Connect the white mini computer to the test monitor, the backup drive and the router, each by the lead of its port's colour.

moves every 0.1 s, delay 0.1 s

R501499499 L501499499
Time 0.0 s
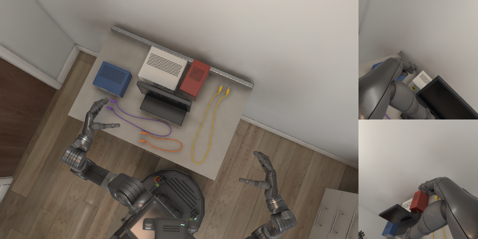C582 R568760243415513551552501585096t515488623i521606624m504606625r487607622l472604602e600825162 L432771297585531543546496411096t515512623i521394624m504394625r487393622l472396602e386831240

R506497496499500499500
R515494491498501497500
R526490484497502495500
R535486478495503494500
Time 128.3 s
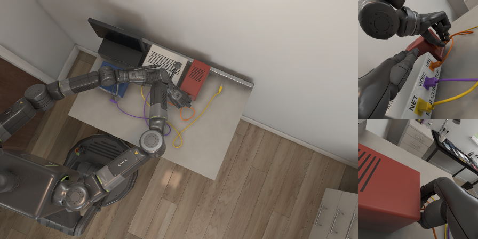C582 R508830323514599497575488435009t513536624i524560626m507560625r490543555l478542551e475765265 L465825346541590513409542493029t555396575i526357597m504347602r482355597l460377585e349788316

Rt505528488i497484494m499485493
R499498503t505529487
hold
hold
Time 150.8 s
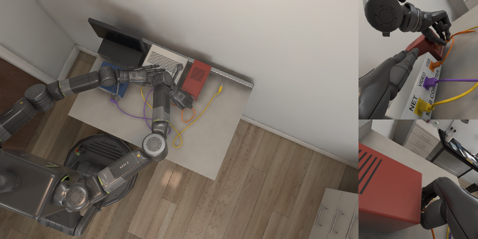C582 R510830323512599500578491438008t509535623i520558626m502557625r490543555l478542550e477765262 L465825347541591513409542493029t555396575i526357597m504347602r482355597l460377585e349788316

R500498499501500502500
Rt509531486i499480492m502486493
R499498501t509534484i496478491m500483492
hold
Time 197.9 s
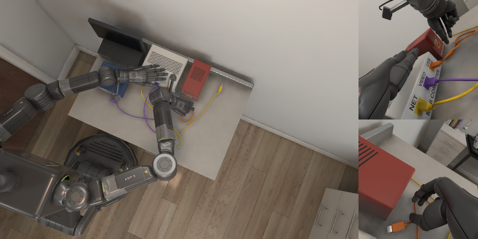C582 R508828317504598521594504466028t515526625i524568626m506568625r490540566l479539559e489762238 L465825347541591513409542493029t555396575i526357597m504347602r482355597l460377585e349788316

R495495494510483498500t500499500
R495495494510482499500
R495494494511482499500
R495495494511482498500
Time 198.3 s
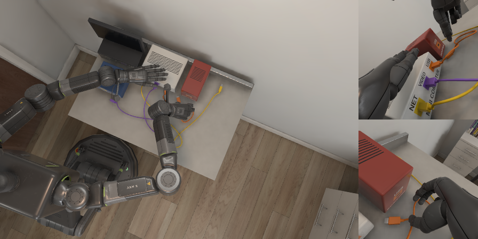C582 R506827316499594535599505489030t515524624i524569625m506569625r490540566l479539559e491761224 L465825347541591513409542493029t555396575i526357597m504347602r482355597l460377585e349788316

R495495494510483498500
R495496494510483498500
R495495495510484499500
R496496495508487499500
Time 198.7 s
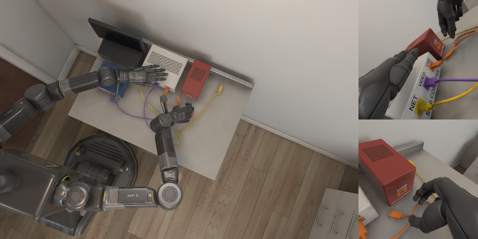C582 R505825314492588547599502513030t515524624i524569625m506569625r490540566l479539559e491761211 L465825347541591513409542493029t555396575i526357597m504347602r482355597l460377585e349788316

R497496496506491499500
R498497498503495499500
R498498499501498500500
hold
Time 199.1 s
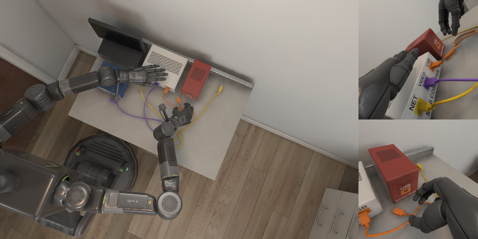C582 R504824313488585551597499524030t515524624i524569625m506569625r490540566l479539559e491761207 L465825347541591513409542493029t555396575i526357597m504347602r482355597l460377585e349788316

hold
hold
Rt500499500i500503501m500499499
Rt500490502i498512503m499489492
Rt500477502i496525502m499481477
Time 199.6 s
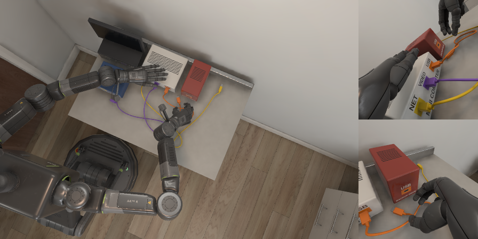C582 R504824313487585551597500524034t515521625i523574627m506565623r490540566l479539559e491761207 L465825347541591513409542493029t555396575i526357597m504347602r482355597l460377585e349788316

Rt500470499i493529498m500478460
Rt501475496i496522495m500487462
Rm501495480
Rt500494498i497505498m501498493
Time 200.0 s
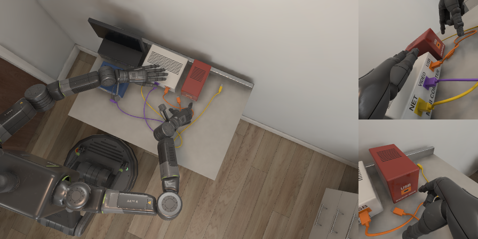C582 R504824313487585551597500524068t515490624i518602625m506543579r490540566l479539559e491761207 L465825347541591513409542493029t555396575i526357597m504347602r482355597l460377585e349788316

Rm500500495
Rm500501496
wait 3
Rt500507502i500498501
Rt500513502i500493502
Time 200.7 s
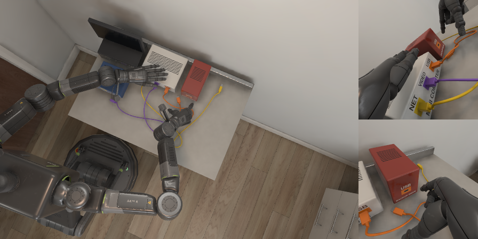C582 R504824313487585551597500524072t515488623i515605624m506544574r490540566l479539559e491761207 L465825347541591513409542493029t555396575i526357597m504347602r482355597l460377585e349788316

Rt500516501i500489501
Ri500488501
Rt500509500i500489500
Rt500511500i500489500
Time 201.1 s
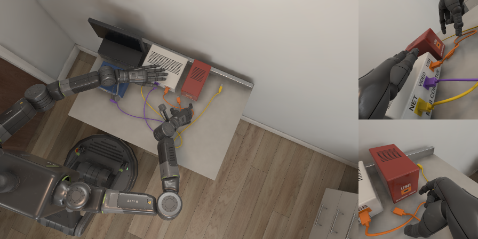C582 R504824313487585551597500524048t515505625i515592626m506544574r490540566l479539559e491761207 L465825347541591513409542493029t555396575i526357597m504347602r482355597l460377585e349788316

Rt500514500i500489500
Ri500489500
Rt500509500i500488500
Rt500500499i500495500
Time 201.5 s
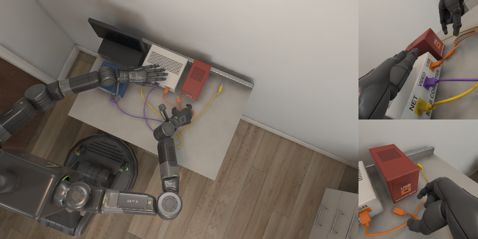C582 R504824313487585551597500524027t515519625i515577626m506544574r490540566l479539559e491761207 L465825347541591513409542493029t555396575i526357597m504347602r482355597l460377585e349788316

Rt501512497i501486497m500500499r500500498l500501499
Rt500499500i500497500m500499500r500500499l500501500
Rt500501501i500498501m500500501l500500501
Rt501511498i502488497m500500499l501500500
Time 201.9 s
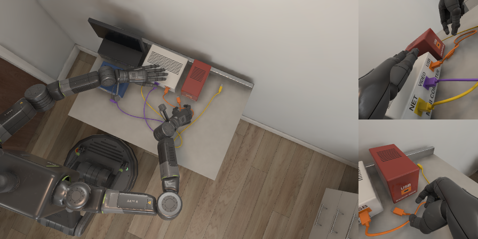C582 R504824313487585551597500524015t515526623i516567624m506543574r490540565l479539559e491761207 L465825347541591513409542493029t555396575i526357597m504347602r482355597l460377585e349788316

Rt503534488i505467486m500500497r500500497l500500498
Rt500501500i499500500m500501500r500500501l501500500
Rt499486504i497517505m500500502l500500501
Rm500500502
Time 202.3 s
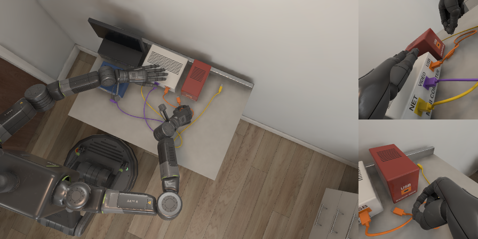C582 R504824313487585551597500524000t516536622i517557623m506544573r490540565l479539559e491761207 L465825347541591513409542493029t555396575i526357597m504347602r482355597l460377585e349788316

Ri499507501
hold
hold
hold
hold
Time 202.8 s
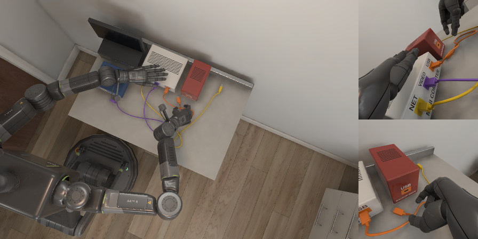C582 R504824313487585551597500524017t515525625i515568625m506544574r490540566l479539560e491761207 L465825347541591513409542493029t555396575i526357597m504347602r482355597l460377585e349788316

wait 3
R499499500
R498500502
R498503504
R497504506
R497505507
R497504507
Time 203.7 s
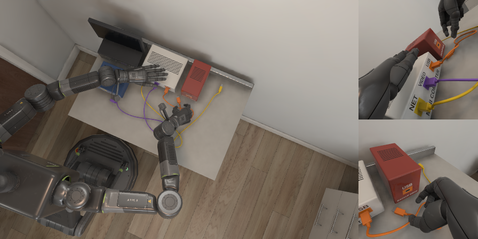C582 R503826315487585551597500524017t515525625i515568625m506544574r490540566l479539560e491761210 L465825347541591513409542493029t555396575i526357597m504347602r482355597l460377585e349788316

R497505507
R497504507
R496504508
R497504508
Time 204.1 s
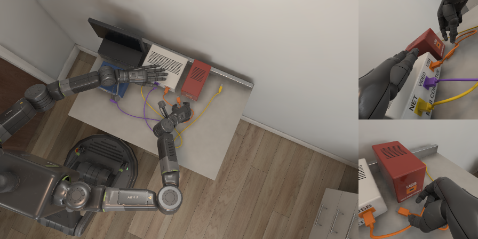C582 R503828318487585551597500524017t515525625i515568625m506544574r490540566l479539560e491763214 L465825347541591513409542493029t555396575i526357597m504347602r482355597l460377585e349788316

R497505507
R497505506
R497504506
hold
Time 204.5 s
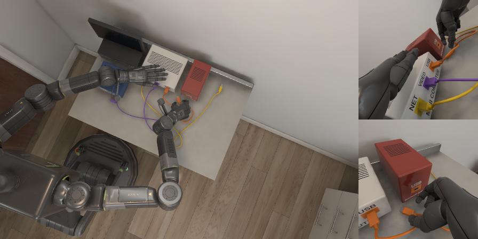C582 R502831321487585551597500525017t515525625i515568625m506544574r490540566l479539560e491764216 L465825347541591513409542493029t555396575i526357597m504347602r482355597l460377585e349788316

hold
R498499500
Re500498502
hold
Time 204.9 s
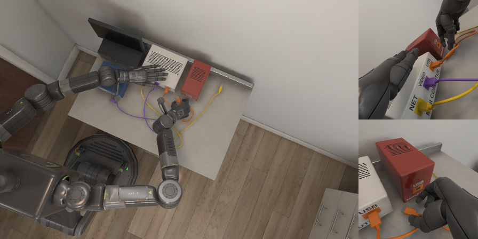C582 R501832322487585551597500524017t515525625i515568625m506544574r490540566l479539560e491764218 L465825347541591513409542493029t555396575i526357597m504347602r482355597l460377585e349788316

hold
hold
R498502502
R498506505
R497509506
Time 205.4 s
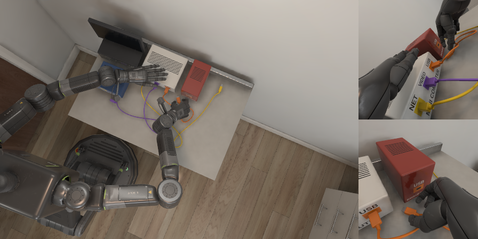C582 R501832323487585551597500524017t515525625i515568625m506544574r490540566l479539560e491764219 L465825347541591513409542493029t555396575i526357597m504347602r482355597l460377585e349788316

R497510506501500500500
R497510504
R499510501
R499506499
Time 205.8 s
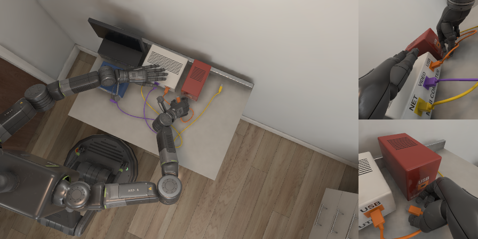C582 R501836325487585552597500525017t515525625i515568625m506544574r490540566l479539560e491766221 L465825347541591513409542493029t555396575i526357597m504347602r482355597l460377585e349788316

hold
hold
R498499500
R499500500
